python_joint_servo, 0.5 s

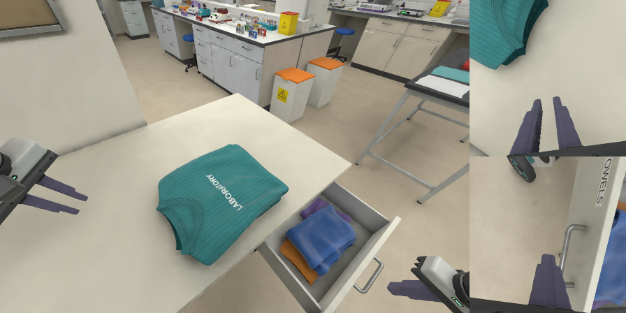R joints 76 105 -124 122 -112 36 -105, 237 -430 772, 18 14 -97, 77 59 23, 0. L joints 88 91 -82 134 -96 84 -61, 361 359 1001, 26 0 -97, -93 26 -25, 20. Torso joints 399. Base. Head 0 46. Camera 151 0 1369, 70 0 -72, 0 -100 0
right.servo_j([1.327, 1.833, -2.166, 2.128, -1.961, 0.628, -1.830])
right.gripper.move(0.000)
left.servo_j([1.544, 1.590, -1.432, 2.347, -1.671, 1.458, -1.071])
left.gripper.move(0.020)
torso.move(0.399)
base.move(0.000, 0.000, 0.000)
head.move(0.000, 0.801)

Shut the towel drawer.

right.servo_j([1.222, 1.690, -2.201, 2.035, -2.081, 0.481, -1.669])
left.servo_j([1.538, 1.591, -1.438, 2.348, -1.679, 1.449, -1.070])
torso.move(0.402)
